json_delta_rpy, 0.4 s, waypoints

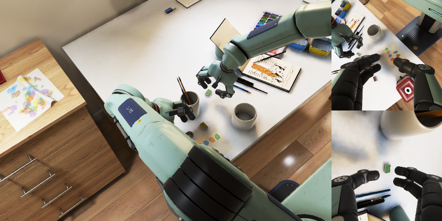R 670 -32 46, 30 10 -95, 91 28 32, 33, tips 0 -29 159, 15 27 160, -15 27 160. L 528 208 196, -15 -56 -82, -80 55 -23, 34, tips 0 29 177, 15 -27 178, -15 -27 178. Camera 165 466 975, 49 -26 -83, -60 -80 -10

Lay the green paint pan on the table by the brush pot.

{"right": {"position": {"x": 0.0, "y": -0.1, "z": 0.2}, "thumb": {"thumb_x": 0.0, "thumb_y": 0.0, "thumb_z": 0.1}, "index": {"index_x": 0.0, "index_y": 0.7, "index_z": 0.1}, "middle": {"middle_x": 0.0, "middle_y": -0.5, "middle_z": -0.1}}, "left": {"position": {"x": -15.0, "y": 50.9, "z": 54.6}, "rotation": {"roll": 0.1, "pitch": 0.1, "yaw": 0.0}, "thumb": {"thumb_x": 0.0, "thumb_y": 0.0, "thumb_z": 0.1}, "index": {"index_x": 0.0, "index_y": -0.3, "index_z": 0.0}, "middle": {"middle_x": 0.0, "middle_y": 0.2, "middle_z": -0.2}}}
